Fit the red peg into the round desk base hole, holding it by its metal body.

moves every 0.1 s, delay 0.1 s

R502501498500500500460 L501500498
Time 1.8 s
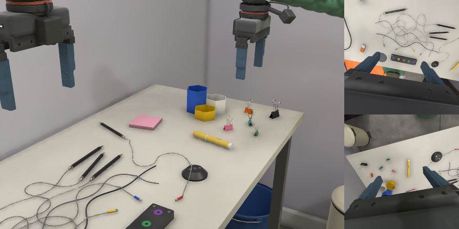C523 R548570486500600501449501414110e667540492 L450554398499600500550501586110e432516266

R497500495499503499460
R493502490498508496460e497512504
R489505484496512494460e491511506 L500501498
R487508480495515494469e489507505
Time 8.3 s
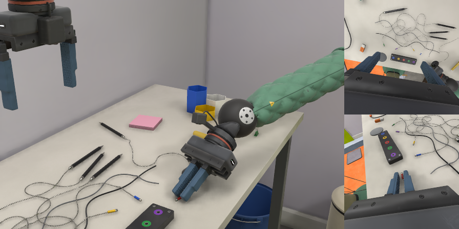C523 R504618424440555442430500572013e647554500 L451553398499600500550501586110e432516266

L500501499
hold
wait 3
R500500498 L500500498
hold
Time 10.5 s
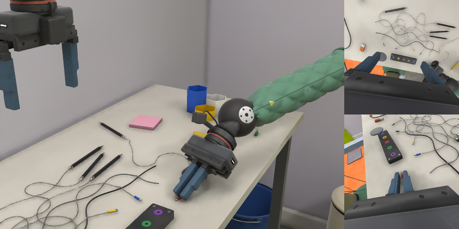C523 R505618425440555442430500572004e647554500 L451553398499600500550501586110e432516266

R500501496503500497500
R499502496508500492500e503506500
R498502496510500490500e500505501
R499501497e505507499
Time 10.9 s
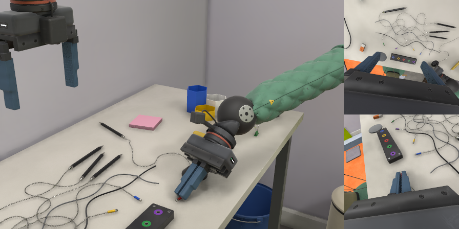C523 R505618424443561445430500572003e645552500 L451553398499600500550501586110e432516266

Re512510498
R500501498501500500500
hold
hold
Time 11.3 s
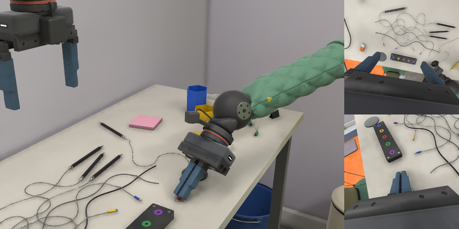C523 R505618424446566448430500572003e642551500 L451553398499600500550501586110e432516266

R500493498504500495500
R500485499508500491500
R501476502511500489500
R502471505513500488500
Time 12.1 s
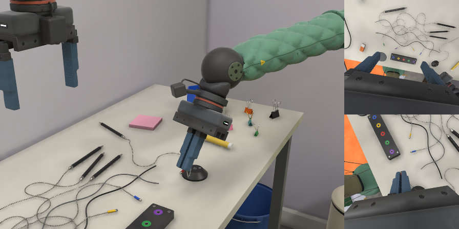C523 R507602429466588467430500571003e633535499 L451553398499600500550501586110e432516266

R506478521513500487500e505491497
R507480523513499487500e504492497
R506483526513499487500
R506486529513500487500
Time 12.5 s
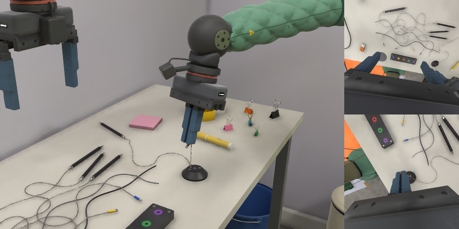C523 R510593439484597484429500571003e628523496 L451553398499600500550501586110e432516266

R507491531513500486500
R507496531514500487500e502509503
R507504531514499487500e498516505
R506514529513499487500e497516506
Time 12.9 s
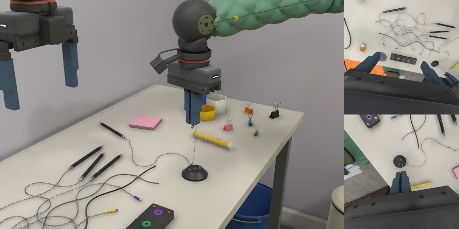C523 R513588452503600503429500570003e623517494 L451554398499600500550501586110e432516266

R504523523513500487500
R502530515514500487500
R500532501514499487500
R499531490514499487500
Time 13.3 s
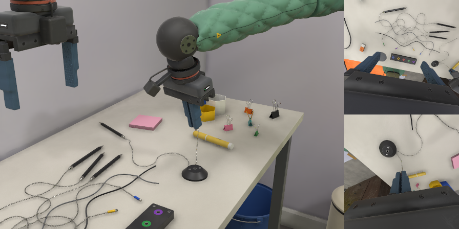C523 R515597462522595522429500570003e613516493 L451554398499600500550501586110e432516266

R497525479514500487500e459500495
R497519472513500488500e456498491
R497512473510500490500e465500492
R497508477507500493500
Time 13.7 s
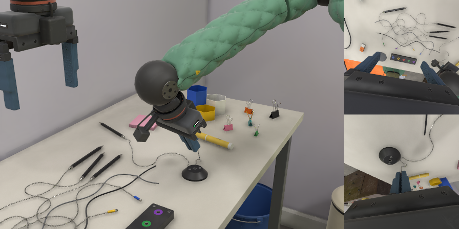C523 R514608455539583541428500569003e589512488 L451554398499600500550501586110e432516266

R498506484504500496500
R499506489
R499505494 L500500499
R499504496
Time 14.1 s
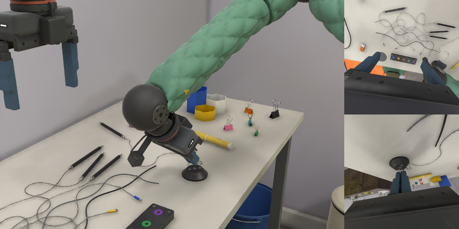C523 R513611448545576547428500569003e577510483 L451553398499600500550501586110e432516266

hold
hold
hold
hold
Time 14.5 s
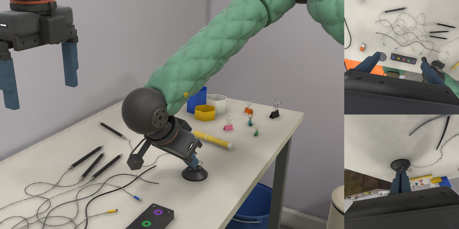C523 R513612448544577546428500569003e576511483 L451553398499600500550501586110e432516266

hold
hold
R500500500
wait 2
R500500498
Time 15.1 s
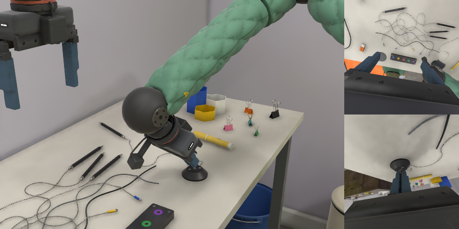C523 R513612448544577546428500569003e576511484 L451553398499600500550501586110e432516266

hold
R500501498
R500502498
R500504498
hold
R500502498
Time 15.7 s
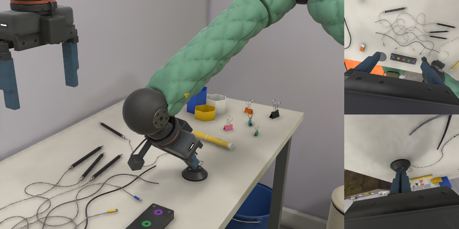C523 R513612448544577546428500569003e576511484 L451553398499600500550501586110e432516266

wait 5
R499500498
hold
R499500498
hold
hold
hold
hold
R499501499
R499503499
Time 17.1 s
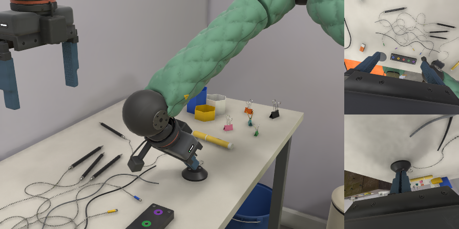C523 R513613448544577546428500569003e576512484 L451553398499600500550501586110e432516266

R499503498
R500503498
hold
hold
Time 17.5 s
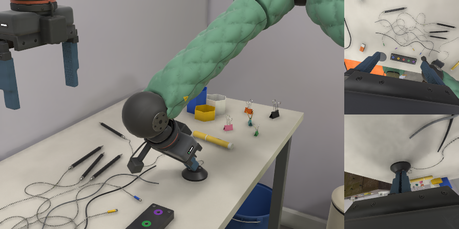C523 R513614448544577547428500569003e575512484 L451553398499600500550501586110e432516266

hold
R500501498497500503500
R499501498494500506500
R499501498491500508500
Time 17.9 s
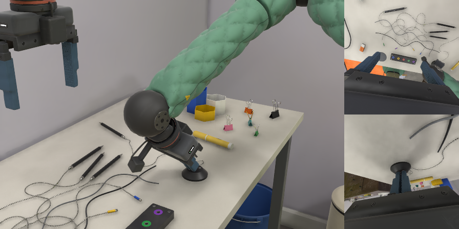C523 R513614448542579545428500569003e577512484 L451553398499600500550501586110e432516266

R499501498489500511500e550520522
R499501498487500512500
R499500497487500513500
R499500498487500513500
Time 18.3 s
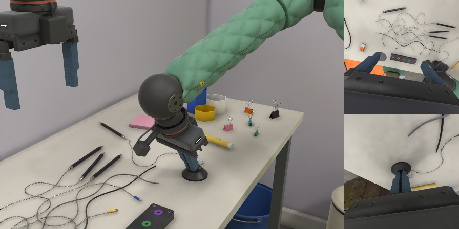C523 R513614448529591530428500569003e589516490 L451553398499600500550501586110e432516266

R499499498487500512500
R499499498487500512500
R499500498488500512500e557531515 L499501498
R499500498488500512500
